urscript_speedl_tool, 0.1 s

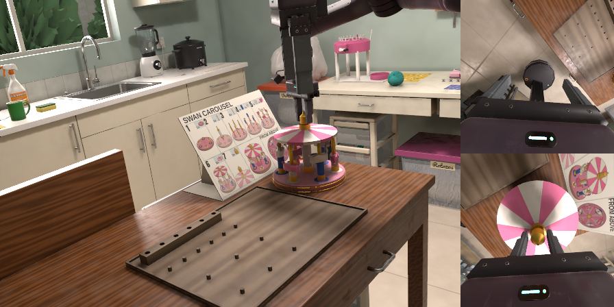R 193 375 1414, 0 100 0, -48 0 88, 39. L 81 108 635, 0 100 0, -1 0 100, 110. Base. Camera 586, -4 31 95, 99 13 0

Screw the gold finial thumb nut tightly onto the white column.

speedl(in_tool([0.004, 0.001, -0.001, -0.03, 0.00, -2.06]), a=5) # right
rq_move(165) # right
speedl(in_tool([0.000, 0.000, 0.000, 0.00, 0.00, 0.00]), a=5) # left
rq_move(0) # left
set_base([0.000, 0.000, 0.00])
